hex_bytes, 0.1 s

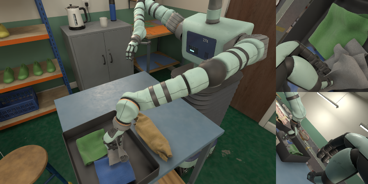R -45 373 804, -21 81 -55, -27 -59 -76, 30, tips 13 18 104, 17 61 105, 3 61 105. L -94 537 359, 14 99 9, 84 -17 52, 1, tips 10 -24 104, 18 -37 104, 4 -39 105. Base. Camera 576, -1 60 80, 100 1 0

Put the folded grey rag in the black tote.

800800800800800800A188008008008008008008008008007FF80A81881D7F78009447F489780C7FF7777F67FD7787FE800800800
